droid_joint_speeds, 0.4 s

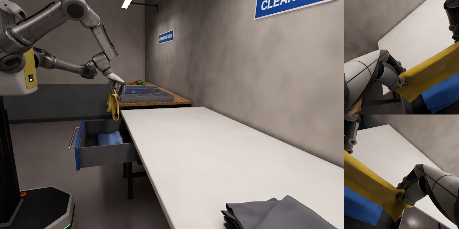R joints 121 46 -125 107 -102 42 -88, 591 -105 1008, -9 0 -100, 100 0 -9, 3, tips 16 35 134, 26 55 136, 4 54 136, -12 52 131. L joints 62 44 -58 126 46 -99 83, 593 88 1008, -8 0 -100, -100 0 8, 4, tips 16 -34 135, 28 -54 135, 10 -56 138, -12 -53 132. Torso joints 731. Base. Camera 484 -1405 1227, 33 91 -24, 94 -33 3

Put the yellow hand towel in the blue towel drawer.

[0.00, 0.00, 0.00, 0.00, 0.00, 0.00, 0.00, 1.00, 0.000, 0.000, 0.000, 0.000, 0.000, 0.000, 0.000, 0.000, 0.000, 0.000, 0.000, 0.000, 0.00, 0.00, 0.00, 0.00, 0.00, 0.00, 0.00, 1.00, 0.000, 0.000, 0.000, 0.000, 0.000, 0.000, 0.000, 0.000, 0.000, 0.000, 0.000, 0.000, 0.000, 0.000, 0.000, 0.000]
